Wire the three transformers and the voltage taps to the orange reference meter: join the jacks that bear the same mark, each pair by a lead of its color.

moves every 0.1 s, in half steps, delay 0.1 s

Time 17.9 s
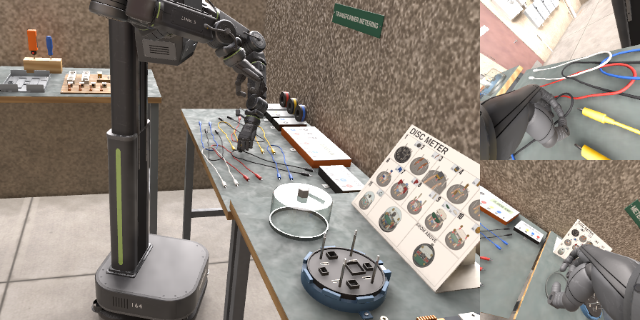C524 R517594570500600500600500502011t514522591i514556591m505537563r492534556l482533550e425531544 L519679674500600500534500594000t515469592i517457593m505463562r492466556l482467550e521585749

L536396475t501488493i502512491
L544392467l501500498e525440494
L551390461m500500497r500500498l501500498e526438487
L554388459r500500498
L556388455m500500497r500500498l500500498
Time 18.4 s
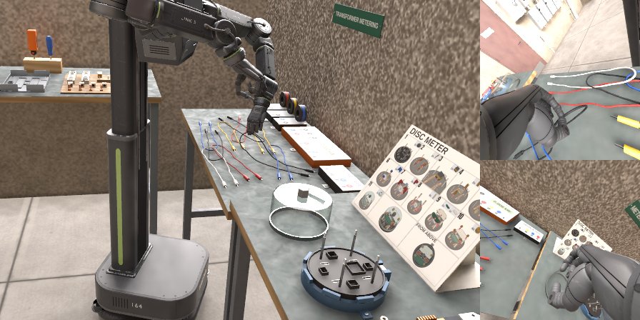C524 R517594570500600500600500502011t514522591i514556591m505537563r492534556l482533550e425531544 L528657668500600500534500594000t515469591i517457593m505463559r492466553l483467548e527572750

L557386456m500500497r500500498l500500498
L557384456r500500498e520450472
L556382460m500500498r500500498l500500498e519448469
L553380460m500500498r500499498e517448468
L549376465500500500500m500499498l500499499e512446473
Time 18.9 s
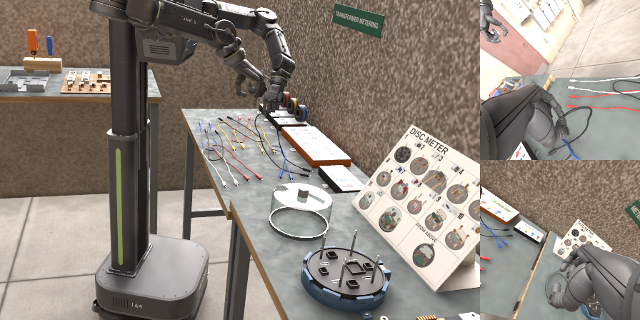C524 R517594570500600500600500502011t514522591i514556591m505537563r492534556l482533550e425531544 L540632659500600500534500594000t515469591i517457593m505463555r492467550l482467545e531560745

L544372467l500499499e512446475
L538370474r500499499e508442473
R497498503e500508500 L533370476l500499499e504444476
L527366479e503440475
L520364485r499499499e500442480
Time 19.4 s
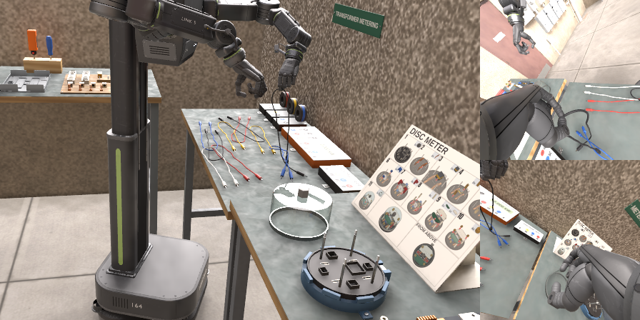C524 R517594570500600500600500502011t514522591i514556591m505537563r492534556l482533550e425531544 L550605651500600500534500594000t515469591i517457593m505462553r492465548l482466543e533548740

L516364490e498444481
L509364495e494442484
L503372497e492444483
L500392500e491450485
L499420502
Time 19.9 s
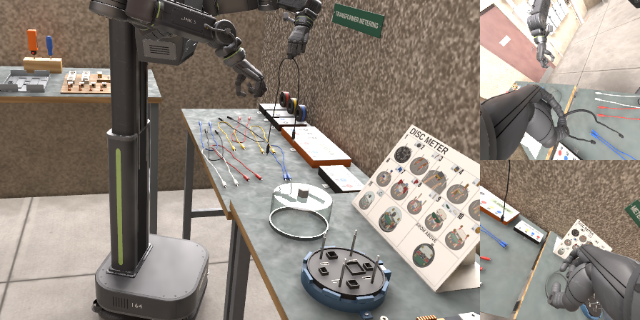C524 R517594570500600500600500502011t514522591i514556591m505537563r492534556l482533550e425531544 L554576648500600500534500594000t515469591i517457593m505462553r491464547l482465543e532535736

L498454504
hold
hold
hold
hold
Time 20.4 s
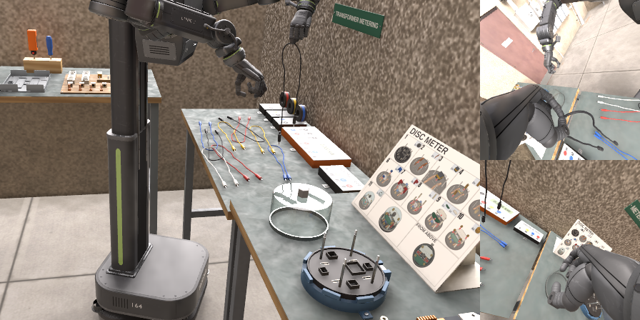C524 R517594570500600500600500502011t514522591i514556591m505537563r492534556l482533550e425531544 L554566648500600500534500594000t515469591i517457593m505462553r491464547l482465543e531530735

hold
hold
L497500503
hold
hold
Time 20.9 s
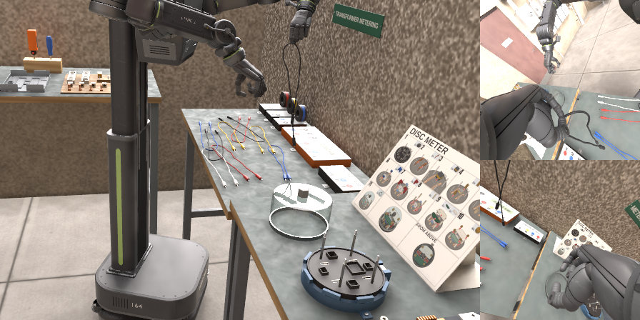C524 R517594570500600500600500502011t514522591i514556591m505537563r492534556l482533550e425531544 L554566648500600500534500594000t515469591i517457593m505462553r491464547l482465543e531530735

hold
hold
hold
hold
hold
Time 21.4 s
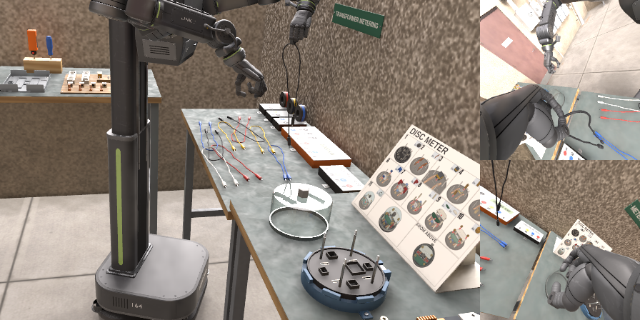C524 R517594570500600500600500502011t514522591i514556591m505537563r492534556l482533550e425531544 L554566648500600500534500594000t515469591i517457593m505462553r491464547l482465543e531530735

hold
hold
hold
hold
hold
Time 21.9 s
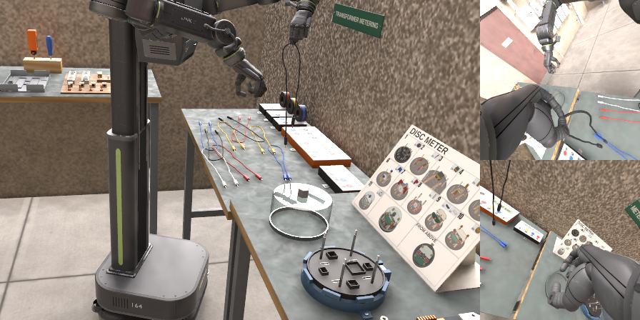C524 R517594570500600500600500502011t514522591i514556591m505537563r492534556l482533550e425531544 L554566648500600500534500594000t515469591i517457593m505462553r491464547l482465543e531530735

hold
hold
hold
hold
hold
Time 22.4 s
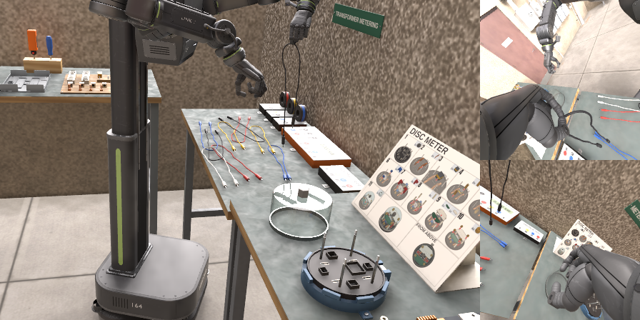C524 R517594570500600500600500502011t514522591i514556591m505537563r492534556l482533550e425531544 L554566648500600500534500594000t515469591i517457593m505462553r491464547l482465543e531530735

hold
hold
hold
hold
hold
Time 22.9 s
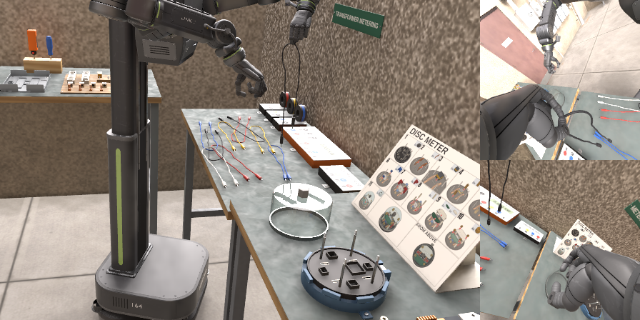C524 R517594570500600500600500502011t514522591i514556591m505537563r492534556l482533550e425531544 L554566648500600500534500594000t515469591i517457593m505462553r491464547l482465543e531530735

hold
hold
hold
hold
hold
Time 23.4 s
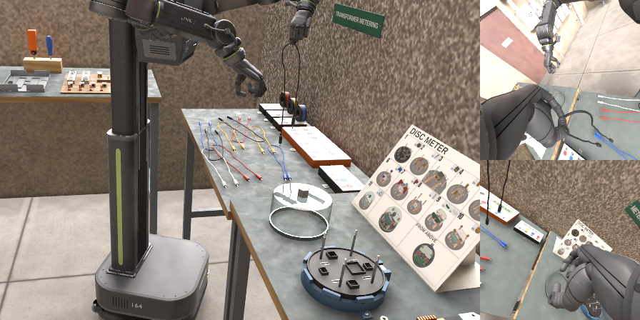C524 R517594570500600500600500502011t514522591i514556591m505537563r492534556l482533550e425531544 L554566648500600500534500594000t515469591i517457593m505462553r491464547l482465543e531530735

hold
hold
hold
hold
hold
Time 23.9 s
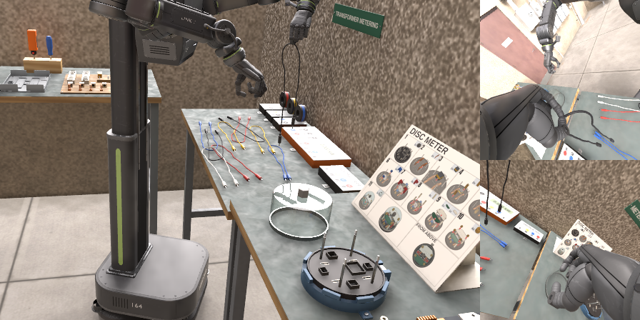C524 R517594570500600500600500502011t514522591i514556591m505537563r492534556l482533550e425531544 L554566648500600500534500594000t515469591i517457593m505462553r491464547l482465543e531530735

hold
hold
hold
hold
L490502502500490500500
L481506502500480500500
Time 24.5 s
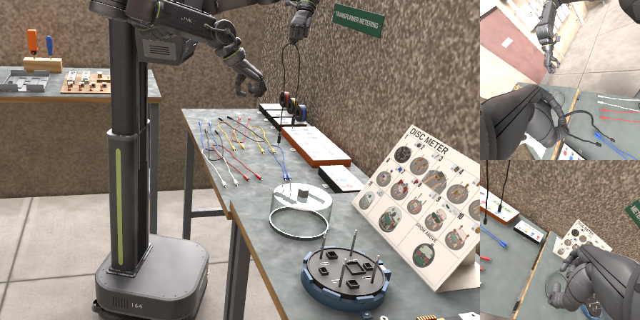C524 R517594570500600500600500502011t514522591i514556591m505537563r492534556l482533550e425531544 L554566648500600500534500594000t515469591i517457593m505462553r491464547l482465543e531530735

L471512500500468500500
L462516500500460500500
L459522499500454500500
L458530501498452499500e479464526
L456548504498452499500e477458521
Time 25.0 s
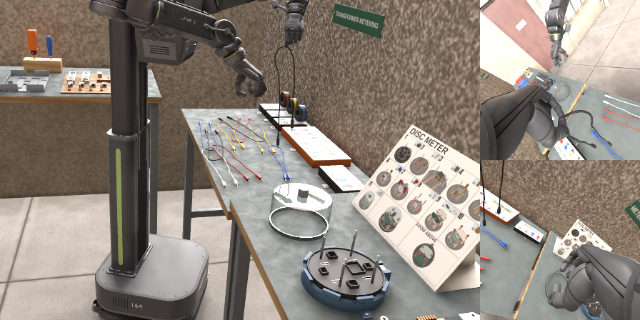C524 R517594570500600500600500502011t514522591i514556591m505537563r492534556l482533550e425531544 L547570648500600501508499600000t515469591i517457593m505462553r491464547l482465543e529527740

L456564509500452500500
L459584517499458502500
L464600521499468502500
L472608527499480502500
L479612532500490500500e510522498
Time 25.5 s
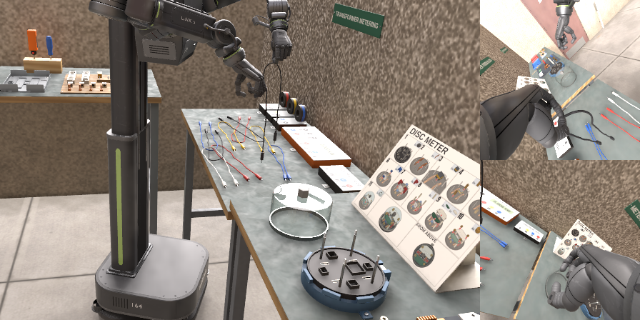C524 R517594570500600500600500502011t514522591i514556591m505537563r492534556l482533550e425531544 L539586650500600500477500597000t515469591i517457593m505462553r491464547l482465543e525520743

L484610539e513536506
L484610545e514550517
L483606556e511568534
L481604566e504578548
L477600580e492580565
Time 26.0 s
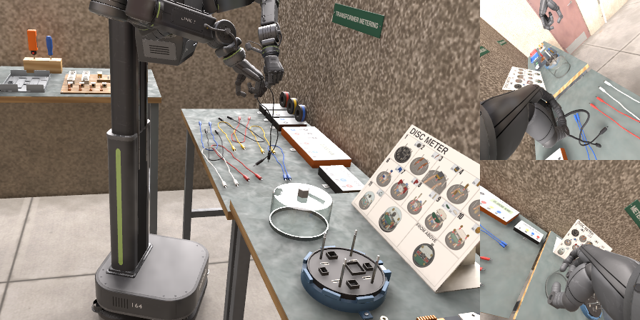C524 R517594570500600500600500502011t514522591i514556591m505537563r492534556l482533550e425531544 L536610659500600500474500597000t515469591i517457593m505462553r491464547l482465543e527529746

L473596589e479586580
L470590599e460598594
L470586605e443594601
Re501508498 L468584609e428588599
L468586609e420578589
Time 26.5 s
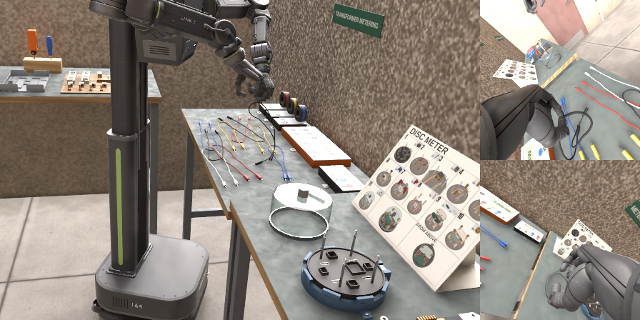C524 R517594570500600500600500502011t514522591i514556591m505537563r492534556l482533550e425531544 L531631679500600500474500597000t515469591i517457593m505462553r491464547l482465543e522548764

L468590604e423564573
L471596601e430550558
L473600598
L472600595
L473602593
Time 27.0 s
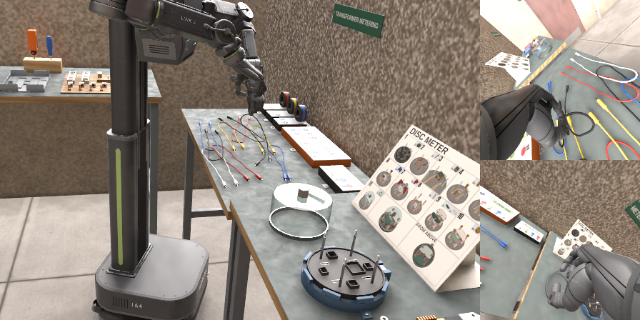C524 R517594570500600500600500502011t514522591i514556591m505537563r492534556l482533550e425531544 L525651700500600500475500597000t515469591i517457593m505462553r491464547l482465543e506562780

L474604591
L475604590
L474602585
L478588573
L482570558
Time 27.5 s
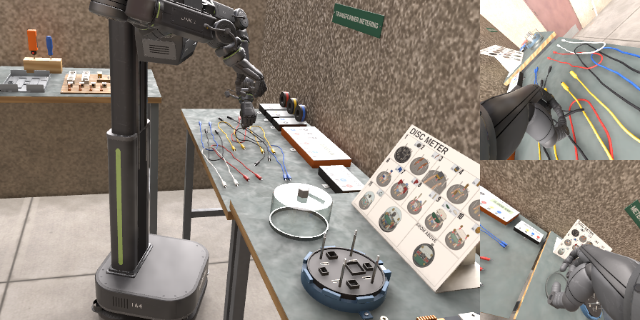C524 R517594570500600500600500502011t514522591i514556591m505537563r492534556l482533550e425531544 L520674720500600500474500597000t515469591i517457593m505462553r491464547l482465543e501568782

L489542534
hold
hold
L499500502
hold
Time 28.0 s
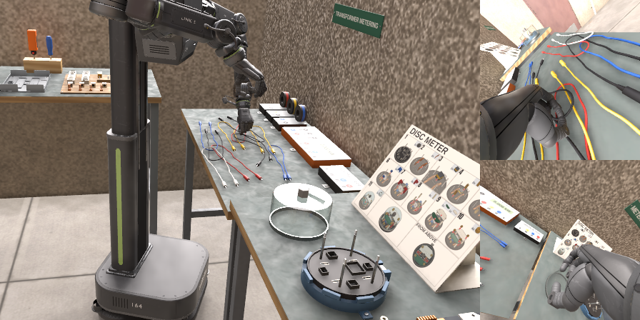C524 R517594570500600500600500502011t514522591i514556591m505537563r492534556l482533550e425531544 L518681725500600500475500597000t515469591i517457593m505462553r491464547l482465543e501572781

hold
hold
hold
L499498497
hold
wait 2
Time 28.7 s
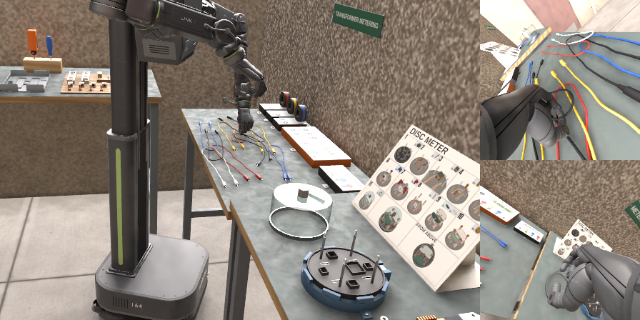C524 R517594570500600500600500502011t514522591i514556591m505537563r492534556l482533550e425531544 L518681725500600500474500597000t515469591i517457593m505462553r491464547l482465543e501572781

hold
Lt501491497i501509496m500500501
Lt500508510i498491510m500501504r500500501l500500501
Lt500532514i496464514m500502507r500501505l501501504
Lt500537511i497455509m500501505r500502508l501502506
Lt499532503i498459502m500500503
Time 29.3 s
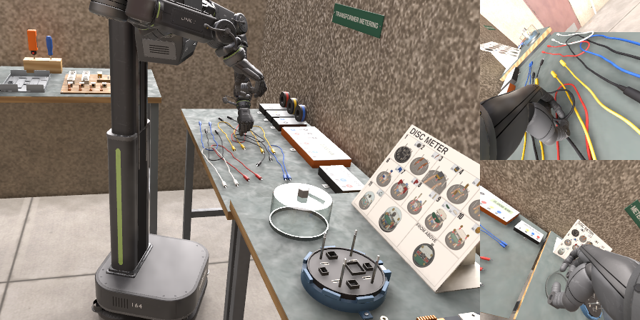C524 R517594570500600500600500502011t514522591i514556591m505537563r492534556l482533550e425531544 L518681725500600500474500597007t515477601i515451602m505463556r491465549l482465544e501572781

L500510500t498520497i500462494m500499504l500501503
Lt498509498i501479492
Lt498505498i500488494l500500501
Lt498503499i499502501m500500501
Li499507503
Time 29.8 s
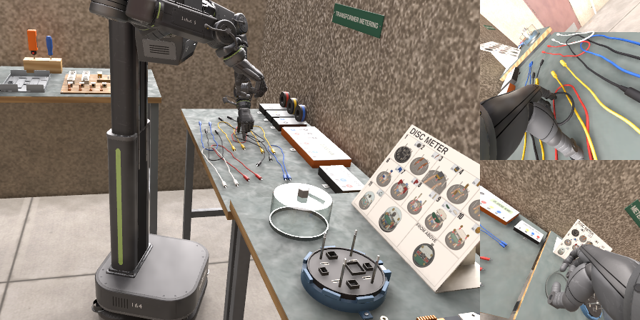C524 R517594570500600500600500502011t514522591i514556591m505537563r492534556l482533550e426531543 L518681725500600500474499597064t514510603i513404601m505463562r491466555l482467549e501572781

Lt499501500i500507503
Le491506505
Lt500493502i500507502m500500499
Lt500486504i500514504m500500497r500500498l500500498e483510508
Lt501479504i501520504l501500498
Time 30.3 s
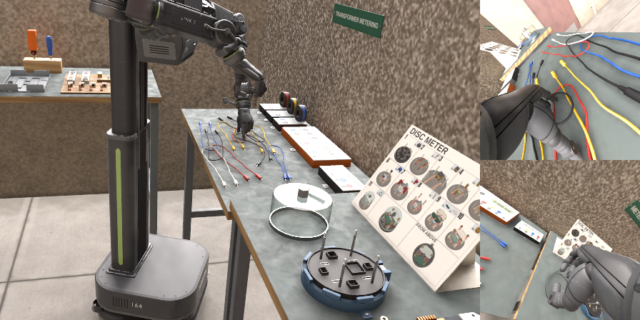C524 R517594570500600500600500502011t514522591i514556591m505537563r492534556l482533550e425531544 L518681725500600500474500597062t512511603i513411604m505463563r491466555l482467550e500573781

Lm500500497r500500497
Lt501491501i501509501m500500497l501499498e489508504
Lt500498500i500503500r500500498
Lt500501500i500501500m500500497r500500498l500500498e484512506
Li499500500l500500498
